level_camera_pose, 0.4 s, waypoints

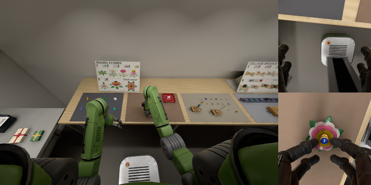R 72 702 367, 0 100 0, 19 0 -98, 21, tips 18 -18 146, 18 19 146, -18 18 146, -18 -18 146. L -201 642 223, 0 100 0, 100 0 6, 126, tips 18 74 147, 18 -74 147, -18 -74 147, -18 74 147. Base. Camera 745, 0 78 63, 100 0 0
R518675342500600500519500402021t500500500i500500500m500500500r500500500 L450660306500600500600500506126t500500500i500500500m500500500r500500500 B500500500

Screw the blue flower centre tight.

R521676339500600500590500457022 L450661306500600500600500506126
